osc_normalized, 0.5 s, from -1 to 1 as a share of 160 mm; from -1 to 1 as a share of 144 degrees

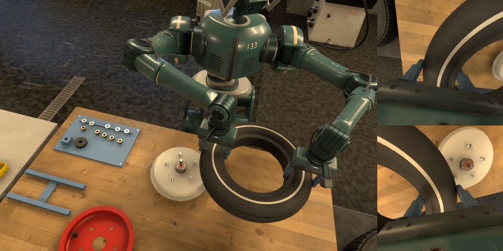R 478 -50 186, 0 0 -100, -26 -96 0, 77. L 550 223 184, -1 -2 -100, -24 -97 2, 78. Base. Camera 981 -126 894, -65 -2 -76, -8 100 5

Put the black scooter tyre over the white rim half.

[-0.109, -0.726, 0.014, 0.000, 0.000, 0.000, -0.22, -0.104, -0.728, 0.018, 0.000, 0.000, 0.000, -0.24, 0.000, 0.000, 0.000]
